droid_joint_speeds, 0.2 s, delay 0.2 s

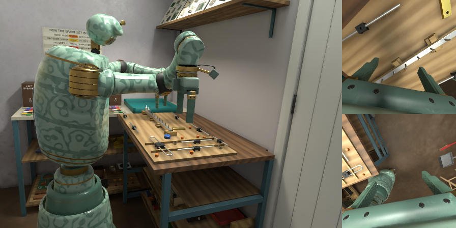R joints 97 -24 59 114 8 163 15, 412 -390 271, 0 0 -100, 0 -100 0, 110. L joints 119 72 -113 95 125 -99 12, 489 456 129, 0 1 -100, -64 -77 -1, 98. Torso joints 250. Base. Camera 207 -1095 440, 22 95 -23, 98 -21 6

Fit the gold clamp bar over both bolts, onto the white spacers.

[0.03, 0.00, 0.00, 0.00, -0.02, -0.01, 0.00, 0.00, 0.08, -0.48, -0.12, -0.01, 0.08, 0.14, -0.38, 0.11, -0.007, 0.000, 0.000, 0.00]
